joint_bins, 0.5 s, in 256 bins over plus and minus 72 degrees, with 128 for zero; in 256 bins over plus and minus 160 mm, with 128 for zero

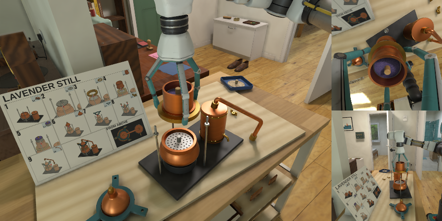R joints 110 25 -86 96 -77 98 42, 485 4 1001, -1 0 -100, -87 -50 1, 108, tips 0 -59 199, 53 31 200, -52 31 200. Torso joints 265. Base. Camera 145 322 1329, 63 -51 -58, -66 -75 -7

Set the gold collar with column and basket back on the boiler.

120 129 123 132 119 120 128 135 128 127 128 128 129 128 128 130 128 128 128 128 128
